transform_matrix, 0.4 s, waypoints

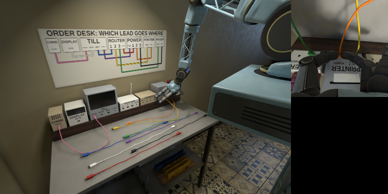R 719 -339 896, 47 -6 -88, 15 99 1, 5, tips 0 -15 157, 30 126 155, 0 13 160, -30 126 156. Base. Camera 67 530 1366, 68 -62 -40, -68 -73 -2
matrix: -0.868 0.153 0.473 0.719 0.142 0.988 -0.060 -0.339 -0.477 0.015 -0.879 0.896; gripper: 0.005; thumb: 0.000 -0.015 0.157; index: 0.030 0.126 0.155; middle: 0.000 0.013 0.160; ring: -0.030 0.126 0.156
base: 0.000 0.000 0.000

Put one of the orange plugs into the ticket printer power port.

matrix: -0.866 0.153 0.475 0.728 0.141 0.988 -0.060 -0.341 -0.479 0.015 -0.878 0.896; gripper: 0.000; thumb: 0.000 0.001 0.146; middle: 0.000 -0.014 0.141
